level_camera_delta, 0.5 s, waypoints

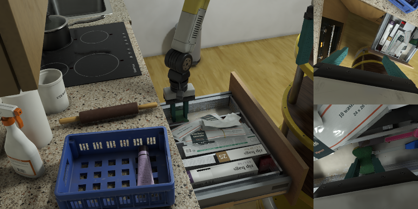R 50 843 974, 1 100 0, -98 1 -22, 36. L 302 349 518, 0 100 0, -36 0 93, 110. Camera 865, -3 62 78, 100 5 0

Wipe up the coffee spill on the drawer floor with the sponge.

R520425495500500501498 L500500500
